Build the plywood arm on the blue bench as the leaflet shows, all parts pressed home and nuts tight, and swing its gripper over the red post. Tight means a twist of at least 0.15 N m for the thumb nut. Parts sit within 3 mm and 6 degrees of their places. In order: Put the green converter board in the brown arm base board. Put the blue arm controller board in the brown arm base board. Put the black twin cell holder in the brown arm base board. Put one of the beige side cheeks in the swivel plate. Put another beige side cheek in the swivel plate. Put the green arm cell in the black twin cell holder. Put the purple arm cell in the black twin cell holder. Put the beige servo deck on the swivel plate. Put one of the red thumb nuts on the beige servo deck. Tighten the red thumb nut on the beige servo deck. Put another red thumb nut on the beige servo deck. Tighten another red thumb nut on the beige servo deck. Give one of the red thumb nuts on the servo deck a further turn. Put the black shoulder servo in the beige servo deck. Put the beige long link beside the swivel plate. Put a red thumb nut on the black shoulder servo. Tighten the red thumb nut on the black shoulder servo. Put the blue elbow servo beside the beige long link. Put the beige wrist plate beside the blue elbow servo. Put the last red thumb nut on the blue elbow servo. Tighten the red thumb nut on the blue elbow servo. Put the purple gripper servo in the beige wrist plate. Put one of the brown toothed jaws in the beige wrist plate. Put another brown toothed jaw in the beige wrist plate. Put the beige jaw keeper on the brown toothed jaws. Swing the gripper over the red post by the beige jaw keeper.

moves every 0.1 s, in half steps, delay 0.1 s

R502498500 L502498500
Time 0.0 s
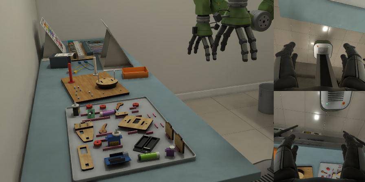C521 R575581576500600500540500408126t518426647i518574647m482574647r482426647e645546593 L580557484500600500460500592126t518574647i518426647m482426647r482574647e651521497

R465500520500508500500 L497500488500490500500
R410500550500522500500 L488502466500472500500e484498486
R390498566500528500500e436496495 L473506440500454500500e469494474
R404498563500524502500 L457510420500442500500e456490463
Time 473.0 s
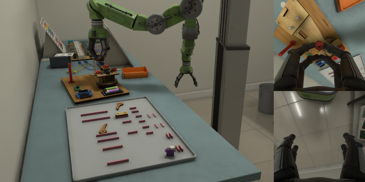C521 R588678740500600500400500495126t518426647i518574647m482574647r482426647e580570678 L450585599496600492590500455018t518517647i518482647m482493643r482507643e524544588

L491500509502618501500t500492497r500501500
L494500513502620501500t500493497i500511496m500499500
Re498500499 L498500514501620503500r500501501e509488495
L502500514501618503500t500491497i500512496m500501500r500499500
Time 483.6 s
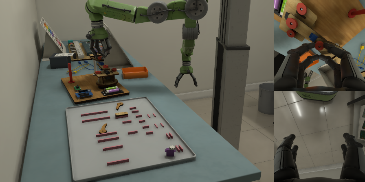C521 R588678740500600500400500495126t518426647i518574647m482574647r482426647e580570678 L454585606506599508418500557018t519516646i518482646m482493643r482507643e525531586

hold
Li501513495m500502499r500498499
hold
hold
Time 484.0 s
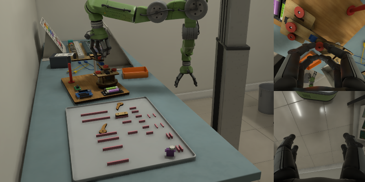C521 R588678740500600500400500495126t518426647i518574647m482574647r482426647e580570678 L453585605506600508420500561017t519516646i518483646m482493643r482507643e525531586

L506498501501522498500
L509498500501548498500
Re502500501 L511500496500568500500e497476503
L511500496500574500500
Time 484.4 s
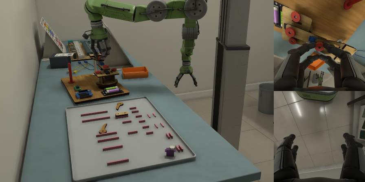C521 R587678740500600500400500495126t518426647i518574647m482574647r482426647e580570678 L454585604508599506436500577016t519516646i518484646m482493643r482507643e525529586

L512498499501550498500
Li501512496
Lt498494498i501510496r500499499
Li502509496m500501499
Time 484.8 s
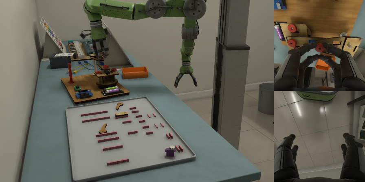C521 R587678740500600500400500495126t518426647i518574647m482574647r482426647e580570678 L454585603509599504461500592013t520515646i518485645m482493643r482507643e524525586

Lt498495498i502508497r500499500
Li502508497m500499500r500500501
Li502508497m500501500r500499500
Li502508497
L511500505500504500500i502508497
L512500503500524500500i502508497
L513500499501546498500i503508497m500501500
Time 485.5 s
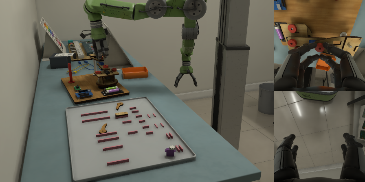C521 R587678740500600500400500495126t518426647i518574647m482574647r482426647e580570678 L454585603509600503464500593014t520515646i518485645m482493643r482507643e525526586

L515500496501566498500i503508497e499494502
L512500492501574498500i503509496e501498503
L509500495501550498500t499492497i503511496m500503499r500497499
Lt499491497i503513495m500504498r500496498
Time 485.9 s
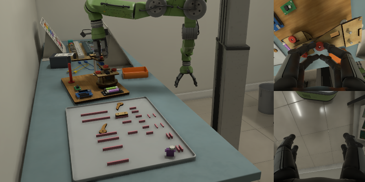C521 R588678740500600500400500495126t518426647i518574647m482574647r482426647e580570678 L455585602510599499509500600017t519517646i518484646m482493643r482507643e525524587

Lt499490497i503514495m500505498r500495498
Li503514495m500504498r500496498
L510500498500500500500t498491497i503514495
Lt498492497i503513495m500502499r500497499
Lt498493497i504512496m500501499r500499499
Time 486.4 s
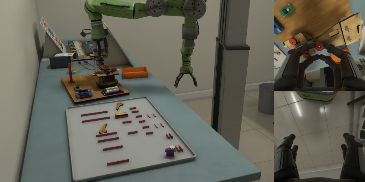C521 R588678740500600500400500495126t518426647i518574647m482574647r482426647e580570678 L455585602510600499512500599017t520516646i518483646m482494643r482506643e525524587

Li504511496
L508502497501506498500t498494498i504510497m500499500r500501500
L507502494501536498500t498493497i504511496m500501500r500499500e499502502
L507502490500564500500t498491497i504513495m500503499r500496499e501502503
